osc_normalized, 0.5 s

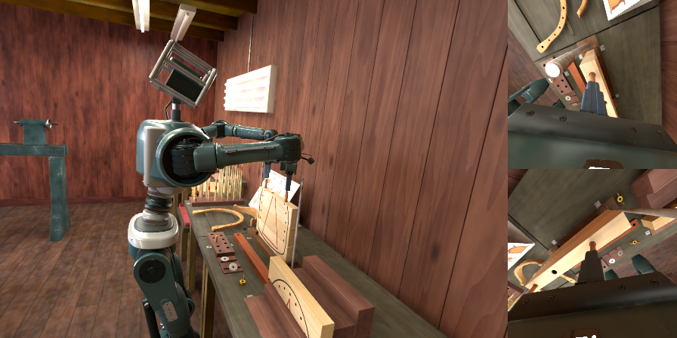R 511 -19 352, 0 1 -100, -40 -91 -1, 0. L 506 210 353, 0 1 -100, 83 -56 -1, 0. Base. Camera -55 -1059 653, 35 92 -19, 94 -34 8

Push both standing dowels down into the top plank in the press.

[0.006, -0.002, -0.032, 0.000, 0.000, 0.000, 1.00, -0.010, 0.004, -0.148, 0.000, 0.000, 0.000, 1.00, 0.000, 0.000, 0.000]
